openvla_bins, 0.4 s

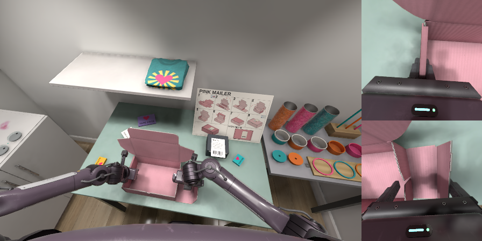R 29 302 745, -6 51 86, 98 18 -4, 110. L -257 274 823, 7 27 96, 98 15 -11, 10. Base. Camera 836, 0 -62 -78

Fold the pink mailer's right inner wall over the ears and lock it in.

119 143 150 121 129 125 255 128 128 128 128 128 128 20 128 128 128
